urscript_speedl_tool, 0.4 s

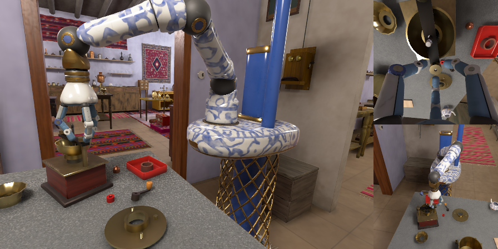R -291 164 545, 2 100 -1, 96 -1 26, 39, tips 0 -28 147, 23 14 147, -24 13 146. Base. Camera 1140, 1 22 98, 100 -4 0

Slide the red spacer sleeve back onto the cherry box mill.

speedl(in_tool([-0.063, 0.083, -0.068, -0.01, 0.01, -0.89]), a=5)
rq_move(185)
set_thumb([0.000, 0.000, 0.000])
set_index([0.000, 0.000, 0.000])
set_middle([0.000, 0.000, 0.000])
set_base([0.000, 0.000, 0.000])
